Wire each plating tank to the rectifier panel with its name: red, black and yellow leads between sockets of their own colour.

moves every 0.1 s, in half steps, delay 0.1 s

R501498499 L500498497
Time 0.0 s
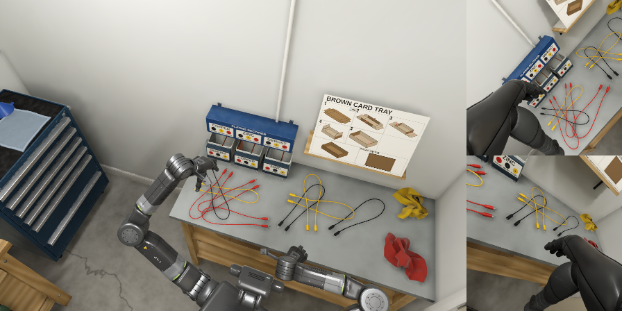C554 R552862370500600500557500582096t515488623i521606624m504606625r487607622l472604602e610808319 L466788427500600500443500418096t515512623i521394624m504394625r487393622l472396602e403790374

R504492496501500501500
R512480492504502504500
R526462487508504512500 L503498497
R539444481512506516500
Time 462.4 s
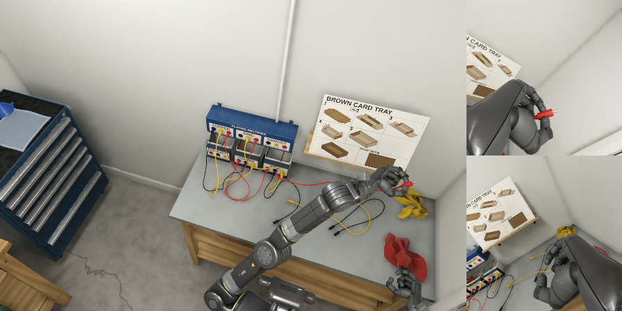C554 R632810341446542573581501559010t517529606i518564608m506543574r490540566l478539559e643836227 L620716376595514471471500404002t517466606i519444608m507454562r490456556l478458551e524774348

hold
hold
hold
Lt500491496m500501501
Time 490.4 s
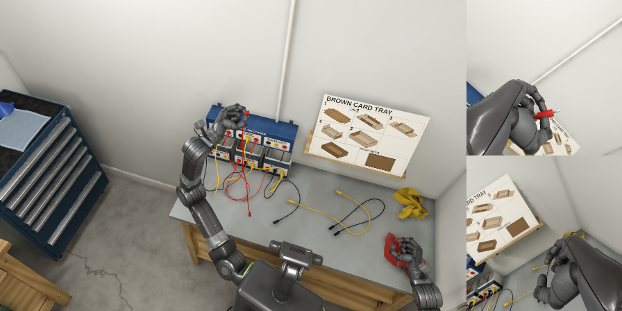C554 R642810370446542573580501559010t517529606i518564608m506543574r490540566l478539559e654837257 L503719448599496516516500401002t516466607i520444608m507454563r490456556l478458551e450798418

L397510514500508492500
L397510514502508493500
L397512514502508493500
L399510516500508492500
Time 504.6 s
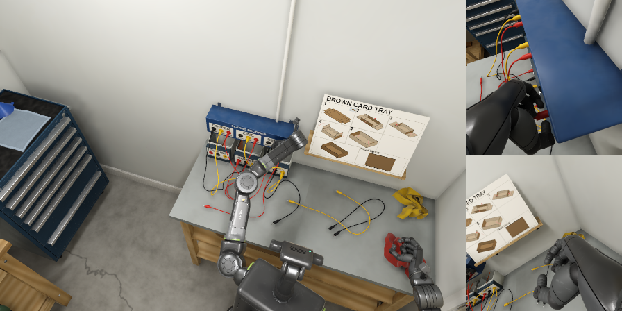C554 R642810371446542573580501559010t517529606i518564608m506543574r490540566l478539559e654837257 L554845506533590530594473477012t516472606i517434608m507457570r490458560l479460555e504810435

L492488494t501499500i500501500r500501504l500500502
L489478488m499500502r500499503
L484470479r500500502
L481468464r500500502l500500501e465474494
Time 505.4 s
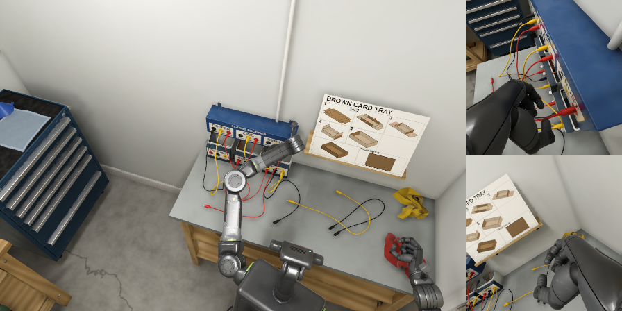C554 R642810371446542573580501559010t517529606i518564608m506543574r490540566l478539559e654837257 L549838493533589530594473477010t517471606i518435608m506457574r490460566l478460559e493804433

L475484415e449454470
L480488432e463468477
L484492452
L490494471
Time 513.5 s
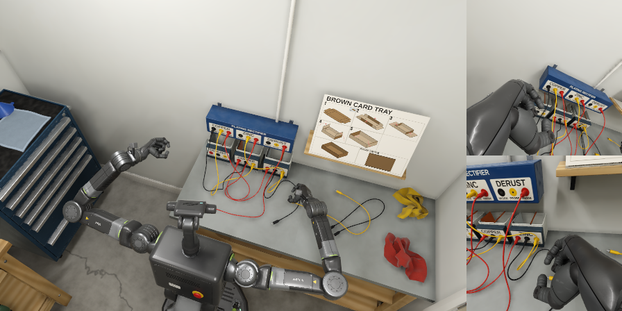C554 R560865452443578526542500591010t517529606i518564608m506543574r490540566l478539559e586836340 L420810478591542502502500400010t517471606i518435608m506457574r490460566l479461559e323835417

R523604522494492481500e503498543
R515584514496496487500
R508558506
R501538501
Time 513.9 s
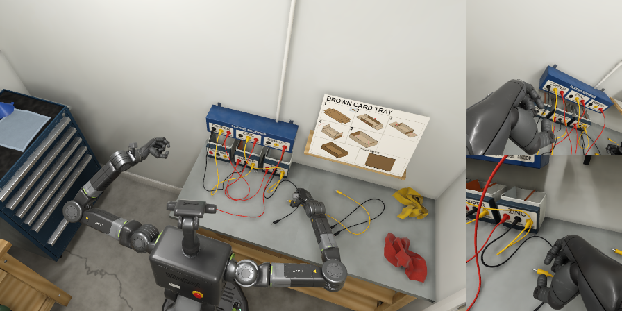C554 R565886457453586518536500593010t517529606i518564608m506543574r490540566l478539559e587834348 L420810479591542502502500400010t517471606i518435608m506457574r490460566l479461559e323836417

R499518499
R499504499500500500500
hold
R501498499
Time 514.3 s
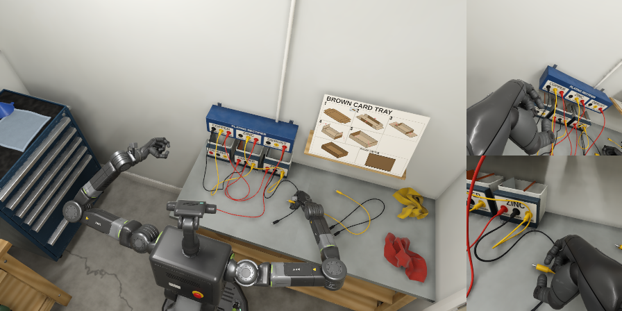C554 R565891457453587518536500593010t517529606i518564608m506543574r490540566l478539559e587835349 L420810478591542502502500400010t517471606i518435608m506457574r490460566l479461559e323836417

hold
hold
R501506504
R504516513
R504530523500502500500
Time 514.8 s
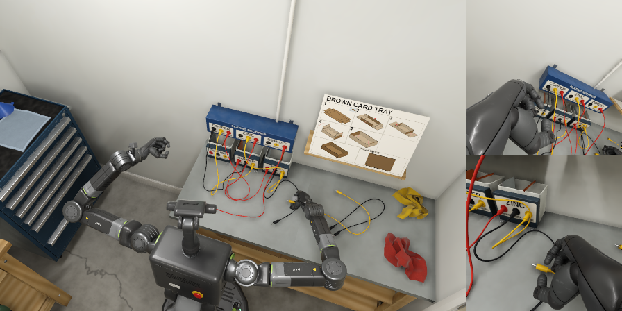C554 R566892457453587518536500593010t517529606i518564608m506543574r490540566l478539559e587835349 L420810478591542502502500400010t517471606i518435608m506457574r490460566l479461559e323836417

R506536527
R506538522
R505534514
R503526506
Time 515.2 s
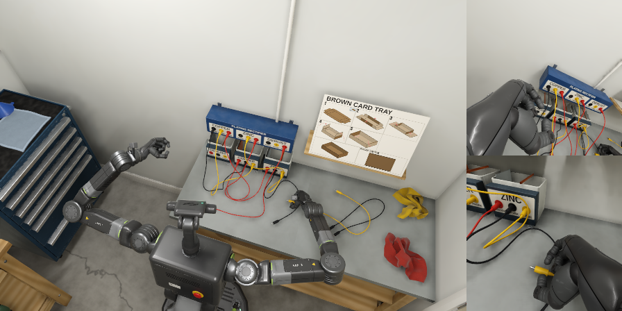C554 R567898462453587518537500593010t517529606i518564608m506543574r490540566l478539559e587836355 L420810479591542502502500400010t517471606i518435608m506457574r490460566l479461559e323836417

R501520501
R500514500
R499514499
hold
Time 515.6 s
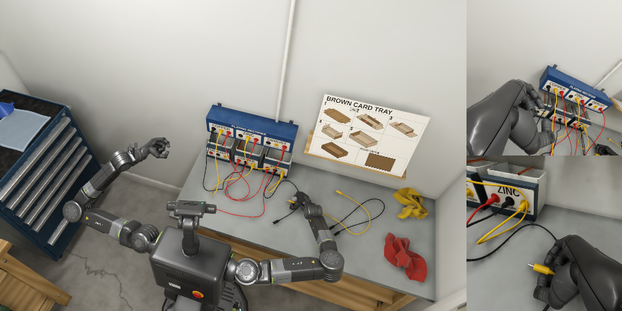C554 R567903463453586518537500593010t517529606i518564608m506543574r490540566l478539559e587837357 L420810478591542502502500400010t517471606i518435608m506457574r490460566l479461559e323836417

hold
hold
Rt500502500i500497500
Rt500504500i501495500
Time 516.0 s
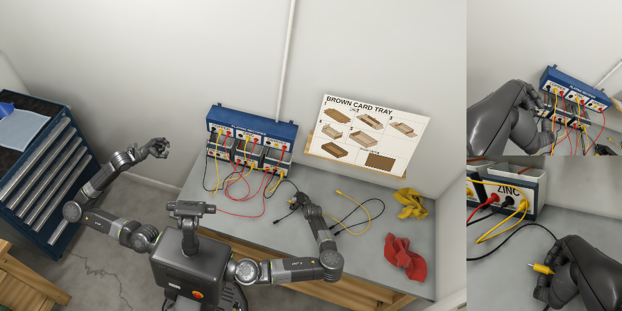C554 R567903463454587519537500593009t518530606i518564608m506543574r490540566l478539559e587837357 L420810478591542502502500400010t517471606i518435608m506457574r490460566l479461559e323836417

hold
Rt500504500i501495500
Ri500495500
Ri500495500
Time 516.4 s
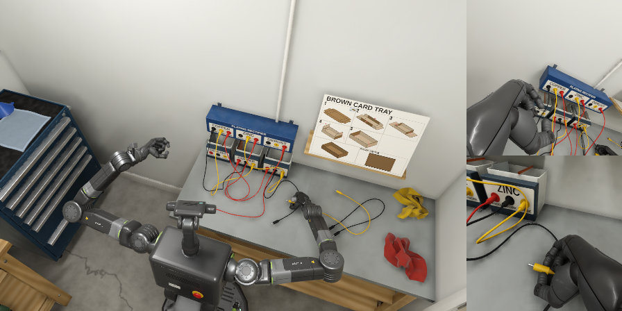C554 R567903463454587519537500593003t518533606i519559608m506543574r490540566l478539559e587837357 L420810478591542502502500400010t517471606i518435608m506457574r490460566l479461559e323836417

Rt499502499i500496498m500500499
Rt500507496i501492495m500500497r500500497l501501498
Rt501512494i503488493l501501497
R500498497m500500497r500500497
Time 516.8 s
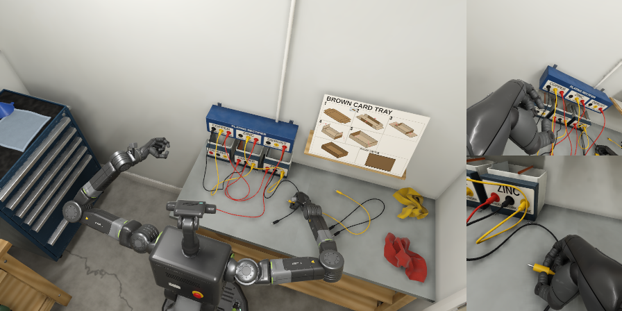C554 R567903463454587519537500593001t518534605i519557607m506543572r490540565l479539558e587837357 L420810478591542502502500400010t517471606i518435608m506457574r490460566l479461559e323836417

R500488497i501489495m500500497r500500497l501500498
R500476497i495490495m500500497r500500497l501500498
R499466499500502500500t502510495i495492496m500500497r500500497l500500498
R496452493500506503500t502506497i498494497m500500497r500500497l500500498e501482483
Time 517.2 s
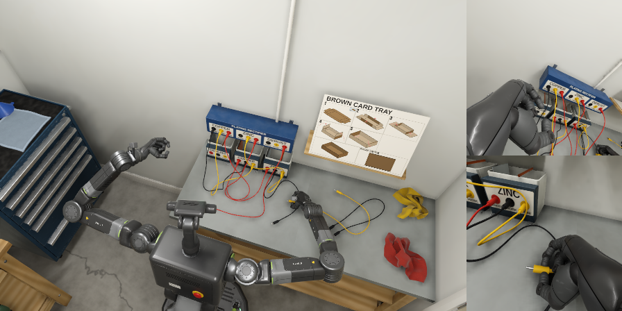C554 R567901463453587518537500593000t516534606i520556608m506544569r490540561l479540555e587837357 L420810479591542502502500400010t517471606i518435608m506457574r490460566l479461559e323836417

R494440487501512507500t501505498i501495498m500500497l500500498
R494426478504520510500m500500497r500501497l500501498
R492416473506526513500m500500497l500501498
R489410467509530516500m500501498
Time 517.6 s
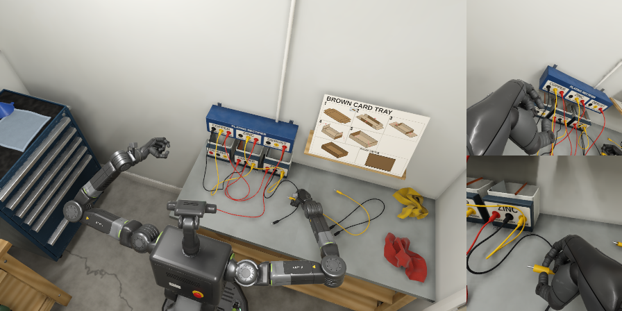C554 R566889460452584524546501589001t517534607i519556608m506544565r490540558l478540553e587834351 L420810479591542502502500400010t517471606i518435608m506457574r490460566l479461559e324836418

R489410467511530515500
R489414470511528515500t501506497i501494496m500501499r500501499l500501499
R490422474509526513500i501494497
R491440478507520510500i501494496
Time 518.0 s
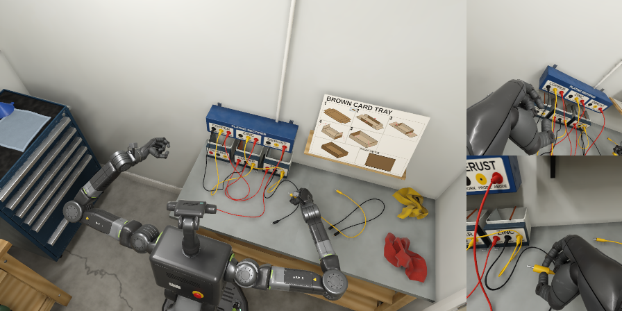C554 R564872455450577540562500578002t517534607i519556608m506545563r490541557l478541551e586836339 L420809478591542502502500400010t517471606i518435608m506457574r490460566l479461559e324836417

R495458486504514507500i501494497r500502499
R496478493
R499490499501502501500
hold
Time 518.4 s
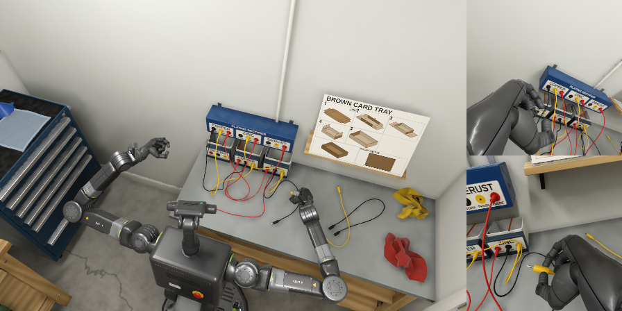C554 R563864452451574546569501573002t517534606i519556608m506545563r490543556l478542551e586838335 L420810478591542502502500400010t517471606i518435608m506457574r490460566l479461559e324836417

hold
hold
R494496505499506499500t501508496i501493496
R488490511499514496500i501492496
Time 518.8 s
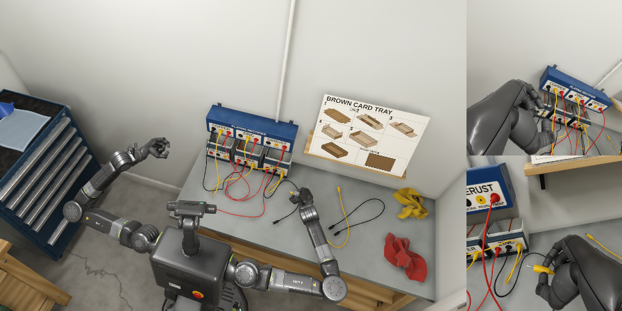C554 R563864453451574546569501572002t517534606i519556608m506545563r490543556l478542551e586838335 L420810478591542502502500400010t517471606i518435608m506457574r490460566l479461559e324836417

R476482521497524494500e504468540
R469474531496536493500e505452563
R459466542496546490500e499432598
R452462548496554490500t502509496i502491495e489420625
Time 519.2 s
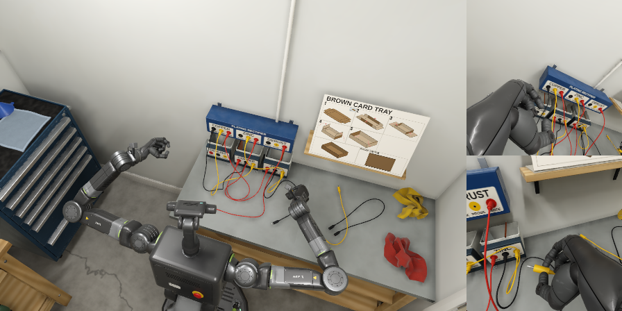C554 R559861457463577553581499559002t516534606i518556608m506545563r490543556l478542551e586832342 L420809478591542502502500400010t517471606i518435608m506457574r490460566l479461559e323836417

R450458553495558488500t502511495i502490494e472410646
R449456554493558490500t502512494i502488493e451406655
R450456553492558491500t502514493i503487492
R449456551492560491500t502516491i502486490
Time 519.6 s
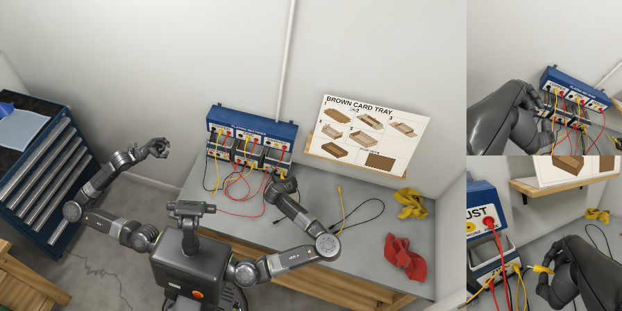C554 R551853468490580559597494525001t516534607i521556608m506545563r490543556l478542551e582816368 L420810479591542502502500400010t517471606i518435608m506457574r490460566l479461559e323836417

R451458550490560492500t503517490i500485490
R449460551489558494500t504513493i502488493e381438628
R453464558488556495500t503514492i502488492e366440612
R460466566489554494500t503512493i502489493e353444597
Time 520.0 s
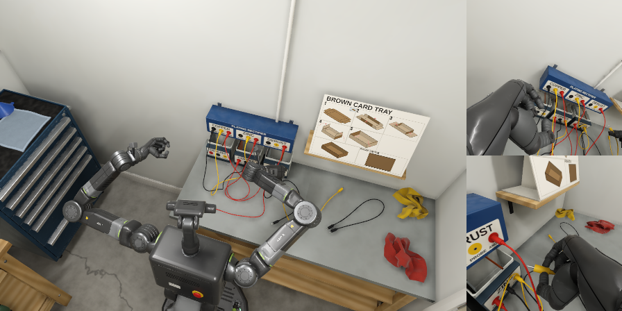C554 R542846478516584552599490486001t516534606i519556608m506545563r490543556l478542551e564803395 L420810479591542502502500400010t517471606i518435608m506457574r490460566l479461559e323836417

R476480570493542495500t502511494i502491494e372472579
R495492572496528498500t502512493i501489493e406506566
R512506567t503514492i499488492e442524549
R521512559500504500500t504516491i502486491e462530539
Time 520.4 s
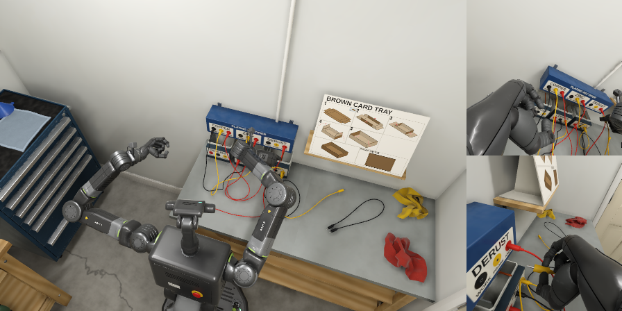C554 R539843492530586541591486462001t516534606i519556608m506545563r490543556l478542551e540797412 L420810479591542502502499400010t517471606i518435608m506457574r490460566l479461559e323835417

R519510545t503517490i502485490
R512508532t503517490
R506504516t503515492i503486492
R504500504t502511495i501490495
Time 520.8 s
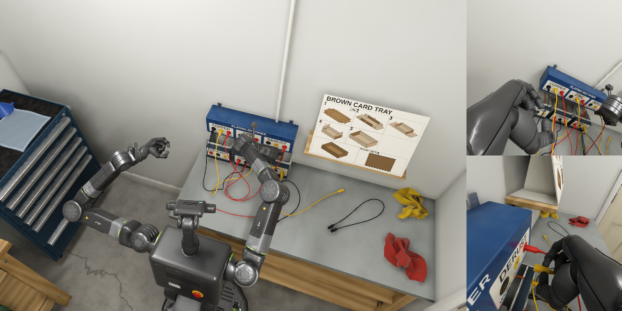C554 R542846500530586540591486461001t517535606i519556608m506545563r490543556l478542551e534802418 L420810479591542502502500400010t517471606i518435608m506457574r490460566l479461559e323835417

Rt502508496i501493496
hold
hold
hold
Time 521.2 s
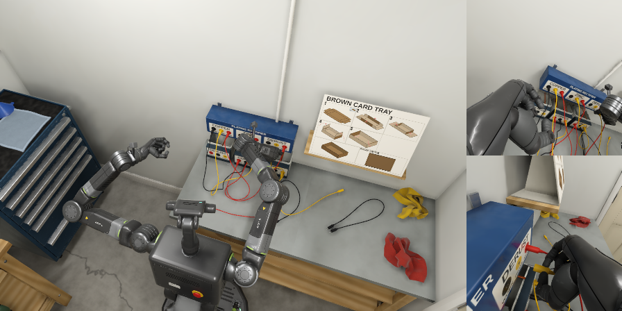C554 R542846501530586541591486461001t517534606i519556608m506545563r490543556l478542551e534802419 L420810479591542502502500400010t517471606i518435608m506457574r490460566l479461559e323835417

hold
R502496496
hold
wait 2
R504498502496500501500
